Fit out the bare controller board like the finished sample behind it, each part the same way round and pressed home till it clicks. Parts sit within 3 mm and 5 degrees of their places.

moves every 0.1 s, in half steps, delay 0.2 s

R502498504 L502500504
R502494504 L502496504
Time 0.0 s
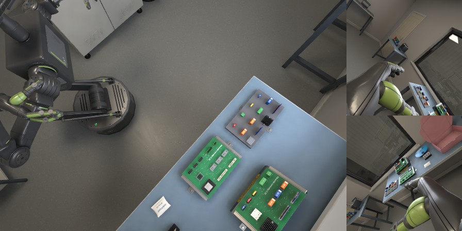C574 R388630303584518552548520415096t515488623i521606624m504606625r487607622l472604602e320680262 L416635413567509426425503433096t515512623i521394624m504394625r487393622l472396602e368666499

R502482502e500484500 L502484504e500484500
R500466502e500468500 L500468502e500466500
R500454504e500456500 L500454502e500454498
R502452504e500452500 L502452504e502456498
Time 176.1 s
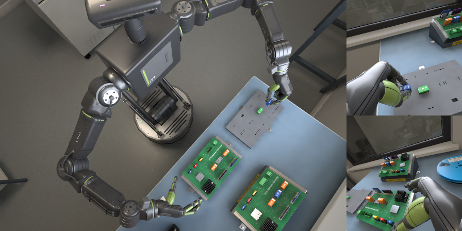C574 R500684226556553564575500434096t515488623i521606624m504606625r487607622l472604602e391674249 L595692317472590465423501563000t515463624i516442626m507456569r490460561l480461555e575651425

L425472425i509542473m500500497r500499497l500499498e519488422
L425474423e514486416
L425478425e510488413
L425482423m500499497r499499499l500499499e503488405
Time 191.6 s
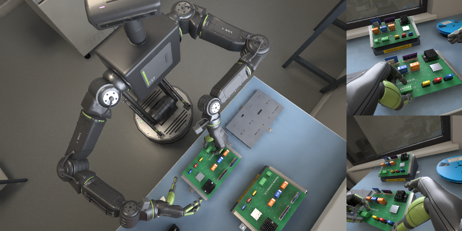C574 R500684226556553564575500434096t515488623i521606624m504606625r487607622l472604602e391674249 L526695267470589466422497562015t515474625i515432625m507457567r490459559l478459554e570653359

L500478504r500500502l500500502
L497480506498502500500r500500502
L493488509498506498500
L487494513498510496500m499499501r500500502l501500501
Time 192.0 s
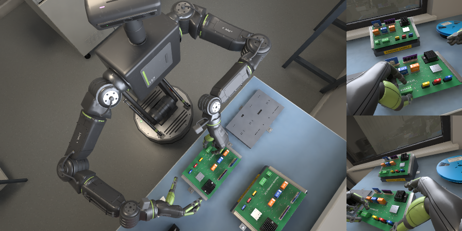C574 R500684226556553564575500434096t515488623i521606624m504606625r487607622l472604602e391674249 L526692267470589466422497562015t515474625i515432625m507457573r490459564l478460558e570652359

L484498518496512496500
L489504513498508496500l500500501
L495512507
L498516504
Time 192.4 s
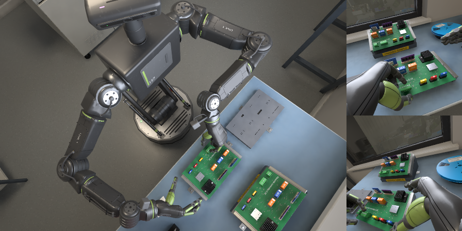C574 R500684226556553564575500434096t515488623i521606624m504606625r487607622l472604602e391674249 L523692270469589466426500568015t515474625i515432625m506457574r490459566l479460559e571652360

L498522504i499501500
L498528504
L499534506
L499540506
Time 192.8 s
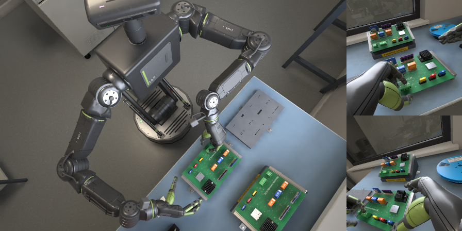C574 R500684226556553564575500434096t515488623i521606624m504606625r487607622l472604602e391674249 L523692270471589465427503568015t515474625i516433625m506456574r490459566l478461559e571652361

L497544506i498499501
hold
L495538509i497497502
L495524507
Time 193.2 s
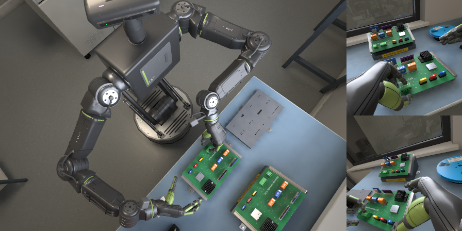C574 R500684227556553564575500434096t515488623i521606624m504606625r487607622l472604602e391674249 L523693269472588463427505568014t515474625i516435624m506456574r490459566l478461559e571653361

L494506505e500488496
L496494504i497497501
L498486504504500504500
L500486504i498499500
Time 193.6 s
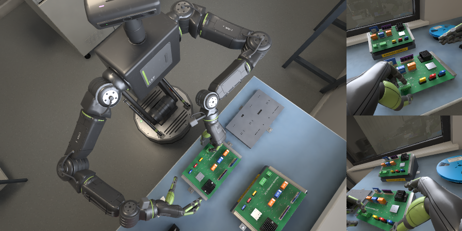C574 R500684226556553564575500434096t515488623i521606624m504606625r487607622l472604602e391674249 L523692270471589465427502568015t515474625i515432626m506456574r490459566l478461559e571651360

L500490504i500502499
Li501502499
hold
hold
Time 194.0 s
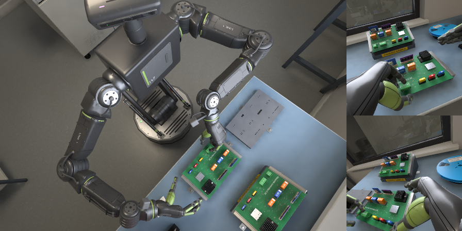C574 R500684226556553564575500434096t515488623i521606624m504606625r487607622l472604602e391674249 L523690270470589466427501568015t515474625i514432626m506456574r490459566l478461559e571650361

hold
R494492505 L500486502t500501500i500498500
R491488507 L500470502
R485482507 L498454504
R479478508 L497442510t500501500
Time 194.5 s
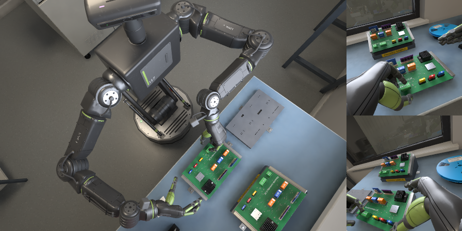C574 R500683226556553564575500434096t515488623i521606624m504606625r487607622l472604602e390673250 L523689270470589467427501568016t515475625i515432625m506456574r490459566l478461559e571648360

R473476511 L493434531
R471472511 L491434551
R471470511 L488442563
R471472511 L486452568
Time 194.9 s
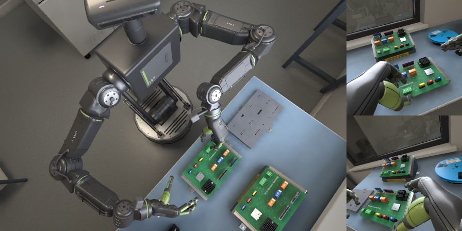C574 R495679228556553564575500434096t515488623i521606624m504606625r487607622l472604602e384667251 L522676274470589466427501568017t515475625i516431625m506456574r490459566l478461559e572640364

R475476508500500500500 L488462561
R479480508e481472510 L490470549
R485484507e485486509 L493472535
R486488505e491498507 L496476522
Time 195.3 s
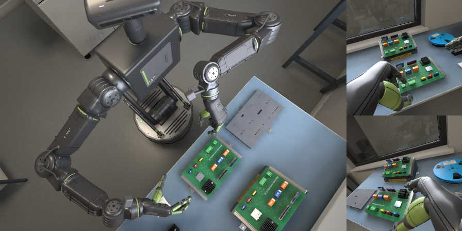C574 R489673229556553564575500434096t515488623i521606624m504606625r487607622l472604602e379658253 L519667287470589466427501568017t515476625i516431625m506456574r490459566l478461559e574635370

R492492505e496508504 L499486512
Re498504502
R500496502 L500498502
hold
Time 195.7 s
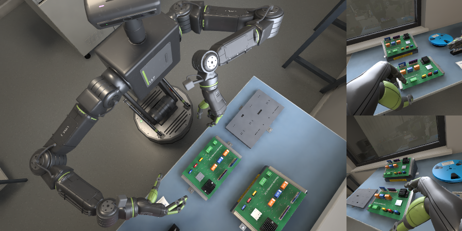C574 R487672230556553564575500434096t515488623i521606624m504606625r487607622l472604602e377658254 L518663291470589466427501568017t515476625i516431625m506456574r490459566l478461559e574633372

hold
hold
hold
hold
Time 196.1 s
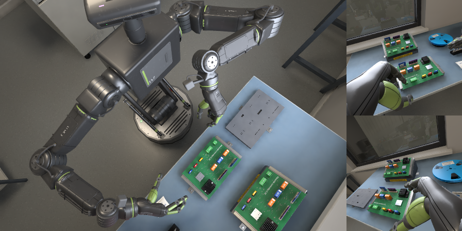C574 R487672230556553564575500434096t515488623i521606624m504606625r487607622l472604602e377658254 L518663291470589467427501568017t515476625i516431625m506456574r490459566l478461559e574633372

hold
hold
hold
hold
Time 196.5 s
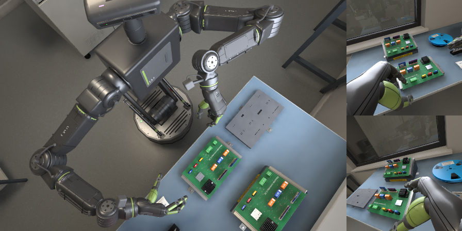C574 R487672230556553564575500434096t515488623i521606624m504606625r487607622l472604602e377658254 L518663291470589467427501568017t515476625i516431625m506456574r490459566l478461559e574633372

hold
hold
hold
hold
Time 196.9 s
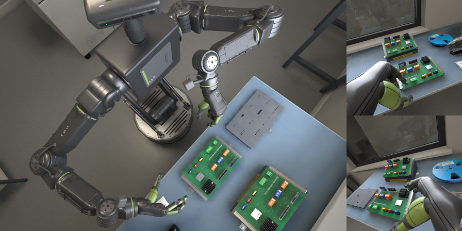C574 R487672230556553564575500434096t515488623i521606624m504606625r487607622l472604602e377658254 L518663291470589467427501568017t515476625i516431625m506456574r490459566l478461559e574633372

done
